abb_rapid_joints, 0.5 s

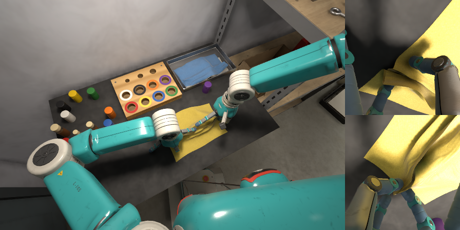R joints 124 17 -123 97 131 -41 56, 389 -3 44, -2 2 -100, 95 30 -1, 0, tips 0 -8 120, 101 0 104, 0 6 119, -33 0 125. L joints 51 58 -57 135 -110 88 100, 321 191 13, 4 -13 -99, 95 30 0, 29, tips 0 21 123, 93 0 112, 0 -21 123, -97 0 108. Torso joints 398. Base. Camera 157 236 642, 40 -8 -91, -12 -99 4
T_ROB_R: MoveAbsJ [124.4,16.8,-123.1,97.0,131.2,-40.6,55.6], vmax, fine, tool0;
T_ROB_R: g_MoveTo 0.1;
T_ROB_R: Set_thumb [0.0,-7.6,120.4];
T_ROB_R: Set_index [101.1,0.0,103.6];
T_ROB_R: Set_middle [0.0,5.9,119.1];
T_ROB_R: Set_ring [-33.3,0.0,125.1];
T_ROB_L: MoveAbsJ [50.7,57.6,-57.4,134.8,-109.8,87.9,99.9], vmax, fine, tool0;
T_ROB_L: g_MoveTo 28.9;
T_ROB_L: Set_thumb [0.0,21.0,122.9];
T_ROB_L: Set_index [92.6,0.0,111.7];
T_ROB_L: Set_middle [0.0,-21.3,122.8];
T_ROB_L: Set_ring [-96.5,0.0,108.3];
Set_torso [398.1];
Set_base [0.0,0.0,0.0];

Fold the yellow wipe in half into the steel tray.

T_ROB_R: g_MoveTo 0.0;
T_ROB_R: Set_thumb [0.0,-0.2,116.1];
T_ROB_R: Set_index [101.4,0.0,103.4];
T_ROB_R: Set_middle [0.0,-3.5,113.5];
T_ROB_R: Set_ring [-30.6,0.0,123.8];
T_ROB_L: MoveAbsJ [50.2,57.6,-57.6,134.6,-110.1,87.3,99.5], vmax, fine, tool0;
T_ROB_L: g_MoveTo 8.6;
T_ROB_L: Set_thumb [0.0,12.7,119.6];
T_ROB_L: Set_index [88.6,0.0,114.7];
T_ROB_L: Set_middle [0.0,-8.9,116.9];
T_ROB_L: Set_ring [-89.2,0.0,113.6];
